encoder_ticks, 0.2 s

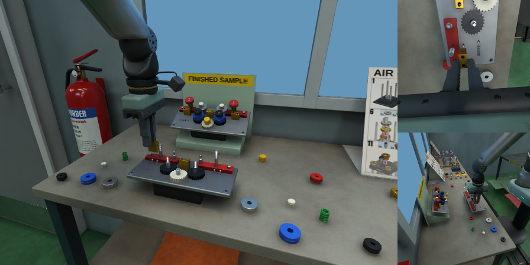R joints -40 33 -32 106 23 47 86, 525 133 116, 1 0 -100, -100 0 -1, 12. Torso joints 505. Base. Camera 92 -137 345, 87 29 -39, 31 -95 -1
1590,2428,1681,3249,2314,2588,3027,12,505,0,0,2048

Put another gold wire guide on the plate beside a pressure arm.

1598,2446,1691,3258,2328,2563,3021,7,505,0,0,2048
